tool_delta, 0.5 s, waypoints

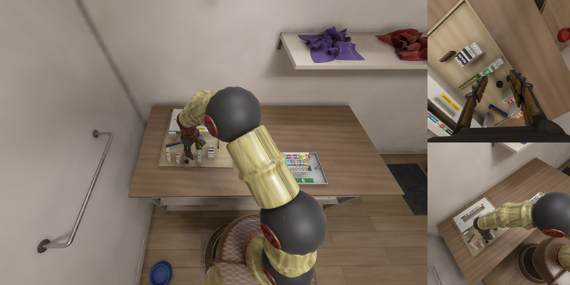R -112 821 467, 1 100 0, -56 1 -83, 56. Base. Camera 1758, 0 84 54, 100 0 0

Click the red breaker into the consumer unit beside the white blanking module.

R398554502500499434500 B500500500
